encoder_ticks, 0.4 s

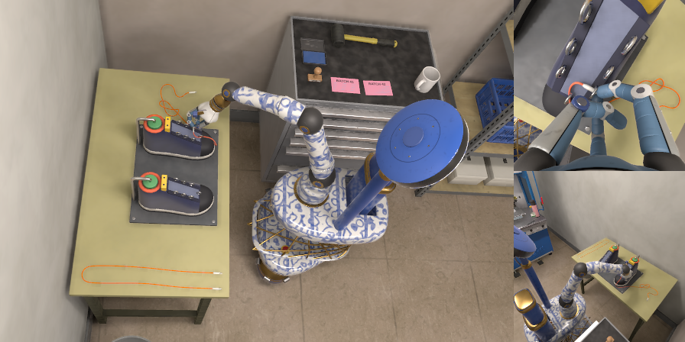R joints 22 19 -6 92 34 50 38, 600 -153 120, 51 19 -84, 16 -98 -12, 12, tips 0 28 101, 7 1 134, -7 0 134. Torso joints 346. Base. Camera 627 930 1962, -14 -44 -89, -99 -2 17
2294,2262,1985,3100,2430,2615,2483,12,0,28,101,7,1,134,-7,0,134,346,0,0,2048

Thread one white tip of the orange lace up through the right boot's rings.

2315,2293,1953,3029,2408,2689,2541,0,0,28,101,-3,-1,127,3,-1,128,346,0,0,2048
